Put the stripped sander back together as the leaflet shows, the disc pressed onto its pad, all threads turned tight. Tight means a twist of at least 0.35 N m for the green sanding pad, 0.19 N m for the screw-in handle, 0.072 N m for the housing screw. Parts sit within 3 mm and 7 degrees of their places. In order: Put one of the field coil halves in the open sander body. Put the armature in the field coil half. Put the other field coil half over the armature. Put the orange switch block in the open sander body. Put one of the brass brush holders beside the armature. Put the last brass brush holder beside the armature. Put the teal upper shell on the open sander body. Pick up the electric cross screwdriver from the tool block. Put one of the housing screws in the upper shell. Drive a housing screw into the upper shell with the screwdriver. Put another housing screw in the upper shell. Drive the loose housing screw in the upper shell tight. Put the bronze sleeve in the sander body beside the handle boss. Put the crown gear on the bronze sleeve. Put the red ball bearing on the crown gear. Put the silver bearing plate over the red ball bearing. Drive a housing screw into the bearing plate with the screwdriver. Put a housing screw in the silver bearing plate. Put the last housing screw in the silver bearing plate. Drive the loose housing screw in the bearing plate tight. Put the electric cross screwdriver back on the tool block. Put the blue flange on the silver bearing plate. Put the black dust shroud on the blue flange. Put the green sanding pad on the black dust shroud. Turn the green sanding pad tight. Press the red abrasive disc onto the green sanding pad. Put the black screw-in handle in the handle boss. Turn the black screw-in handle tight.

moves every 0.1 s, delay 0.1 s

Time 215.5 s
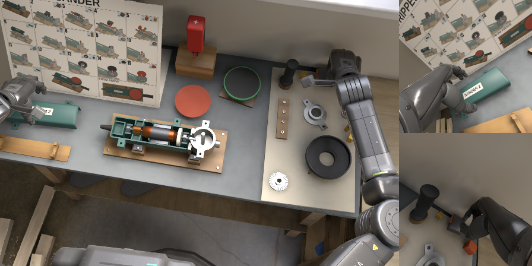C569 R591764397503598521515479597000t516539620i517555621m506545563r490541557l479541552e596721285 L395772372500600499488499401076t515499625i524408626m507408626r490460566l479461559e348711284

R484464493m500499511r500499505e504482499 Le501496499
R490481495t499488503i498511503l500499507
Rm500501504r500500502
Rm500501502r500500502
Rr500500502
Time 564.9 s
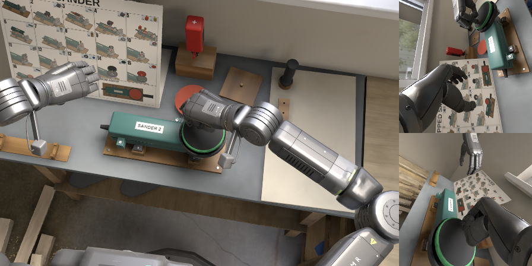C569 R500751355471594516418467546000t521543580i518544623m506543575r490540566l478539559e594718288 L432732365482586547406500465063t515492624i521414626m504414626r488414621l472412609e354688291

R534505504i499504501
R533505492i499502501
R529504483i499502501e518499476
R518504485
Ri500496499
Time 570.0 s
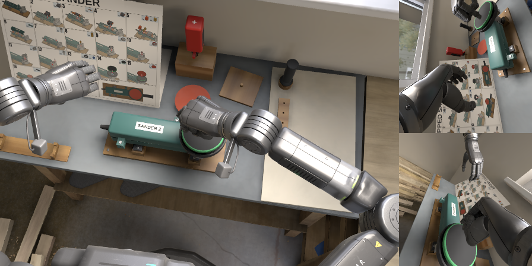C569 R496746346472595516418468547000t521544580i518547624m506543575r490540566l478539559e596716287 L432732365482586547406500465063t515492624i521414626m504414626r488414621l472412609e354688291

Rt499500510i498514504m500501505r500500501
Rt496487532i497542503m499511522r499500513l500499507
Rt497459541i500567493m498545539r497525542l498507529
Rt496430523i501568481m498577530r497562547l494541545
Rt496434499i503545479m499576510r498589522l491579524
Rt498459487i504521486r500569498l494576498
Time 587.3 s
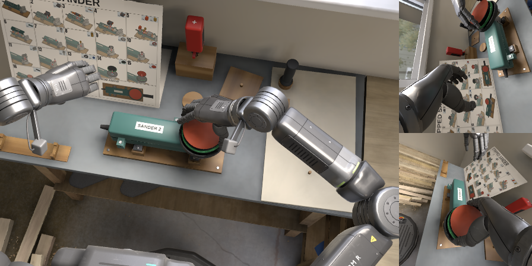C569 R507750345488598487417497555096t513498624i522615620m504609625r488608621l471606601e593715290 L432732365482587547406500465063t515492624i521414626m504414626r488414621l472412609e354688291

Rt502496500i501505497m500507498r499506498
Rt501492498i501505497m500501500r500500501
Rt500493498
Rt500497499i500505497m500498501r500498501
Rt501501501
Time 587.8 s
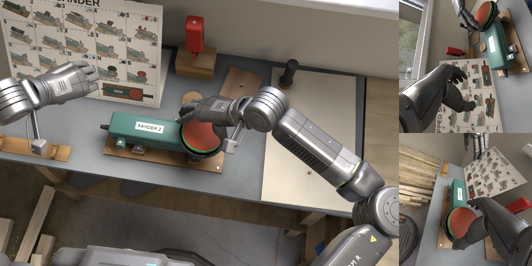C569 R507750345488598487417497555096t514489623i523615620m504618623r487615619l471606601e593715290 L432732365482587547406500465063t515492624i521414626m504414626r488414621l472412609e354688291

hold
Ri500505497
hold
hold
R501495499i501505497
R501491499
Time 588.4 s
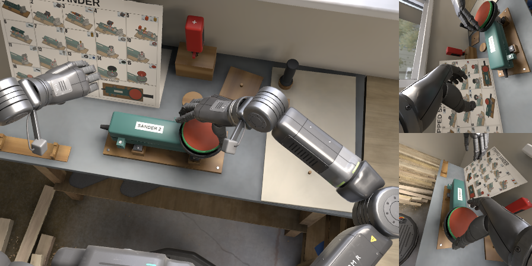C569 R507750345488598487417497555096t515491624i523618619m504617624r487614619l471606601e593715290 L432732365482587547406500465063t515492624i521414626m504414626r488414621l472412609e354688291

R500490499
R500493499i500505497
hold
R501498499i500504497
Ri500501499
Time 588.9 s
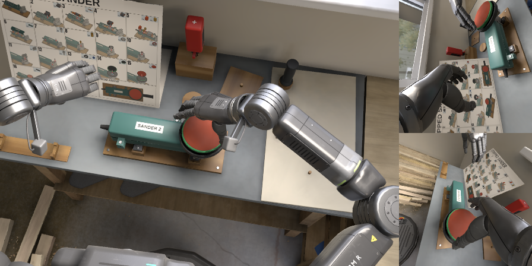C569 R507747345488598487417497555096t515491624i523623615m504617624r487614619l471606601e592714291 L432732365482587547406500465063t515492624i521414626m504414626r488414621l472412609e354688291

Ri500501499
Ri500504498
Rt517511502i501504497m500503499
Rt547538496i502512491m500510496r499506498l499501499
Rt558566479i503517485m500521491r498514492l496506496
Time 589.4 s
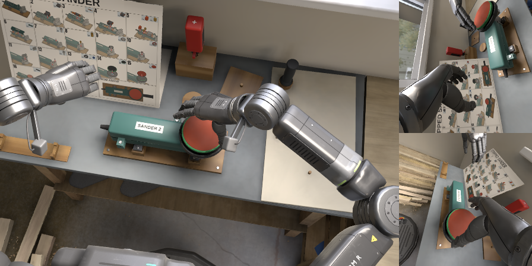C569 R507747345488598487417497555096t525496625i523624615m504618623r487614619l471606601e592714291 L432732365482587547406500465063t515492624i521414626m504414626r488414621l472412609e354688291

Rt538585459i503514488m501526487r496523485l493509493
Rt498580454m501522486l491514487
Rt479552468i501504496r497516487l493509490
Rt484519489i500503497m500509492r499507494l495509490
Rt495501502i496491508m500498502r500502498
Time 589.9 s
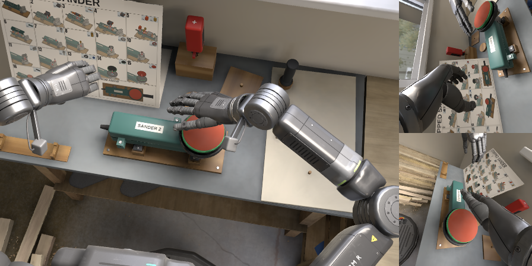C569 R507747345488598487417497555030t562600576i527641600m505649607r483641601l462619591e592714291 L432732365482587547406500465063t515492624i521414626m504414626r488414621l472412609e354688291

Rt496486510i490461525m499459520r501475516l499498501
Rt488473513i491429527m500410508r504425514l505460518
Rt475461507i496423513m501404470r507404478l514425503
Rt468457495i499451501m502437450r506427450l516426470
Rt476470492l508456457
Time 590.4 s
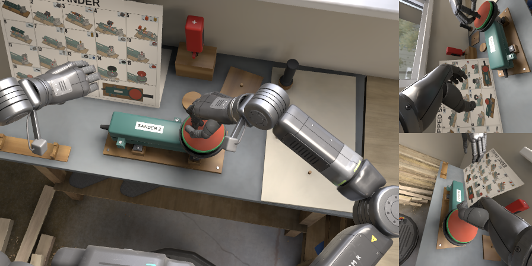C569 R507747345488598487417497555000t536563587i517556627m505547590r489544588l472550591e592714291 L432732365482587547406500465063t515492624i521414626m504414626r488414621l472412609e354688291

Rt486482496l505488472
Rt493494497i500497499m501499496r500500494l503500490
Rt498498498i501494498l501501496
R501499500505504501500t498498498m500500499l501501497
R501500500510509503500
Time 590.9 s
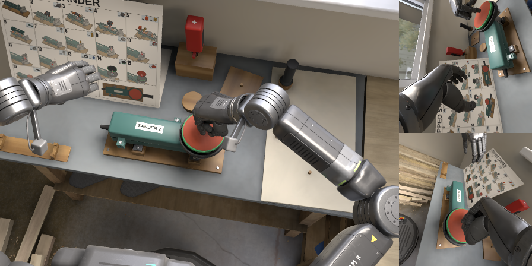C569 R507747345488599488417497556000t522545581i517549625m506544575r490540567l477539560e592714291 L432732365482587547406500465063t515492624i521414626m504414626r488414621l472412609e354688291

R501500500513511505500i500498500
R501500500514511505500
R501500501514511505500i500499500
R501501501513511505500i500501500
R501504500510509504500
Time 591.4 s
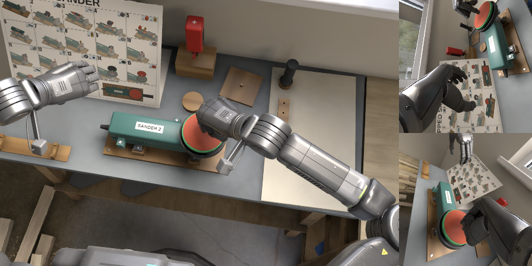C569 R507748347480597514430476568000t521544580i517546624m506544574r490540566l478539560e599716283 L432732365482586547406500465063t515492624i521414626m504414626r488414621l472412609e354688291

R500507500507506503500
R500507499504502502500i500499500
R500506499i500500501
R501506499i500499500
R500506499i500501500
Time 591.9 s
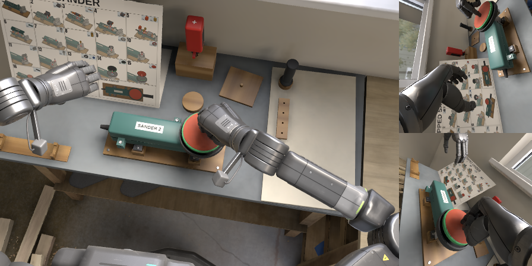C569 R507751348478594524436467570000t521544580i517548624m506544574r490540566l478539560e601721280 L432732365482586547406500465063t515492624i521414626m504414626r488414621l472412609e354688291

R501508499i500501500
R501509499
R501509499i500501500
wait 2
R500510499
R500511499
hold
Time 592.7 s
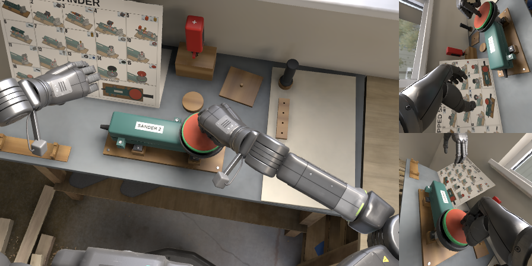C569 R507751348477594526437465569000t521544580i517547624m506544574r490540566l478539560e601722279 L432732365482586547406500465063t515492624i521414626m504414626r488414621l472412609e354688291

R501511499
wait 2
R501505499
R501498499i500502501e499493503
R500490500
R500482499i499504501
R500482499i499501500
